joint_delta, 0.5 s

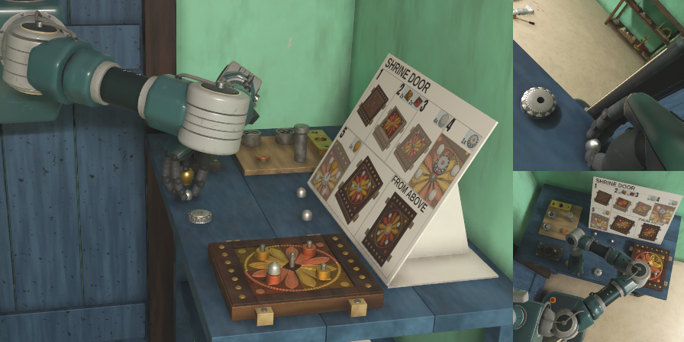R joints 81 45 -94 117 113 -100 -115, 324 -127 15, 0 0 -100, -99 -16 0, 10, tips 14 33 124, 24 57 126, 6 58 125, -10 40 63, -21 39 57. Torso joints 591. Base. Camera 45 -1595 653, 25 89 -37, 97 -26 3

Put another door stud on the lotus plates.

R533524532513554475528490t502515495i498491497m500493497r500501495l500501497 B500500500
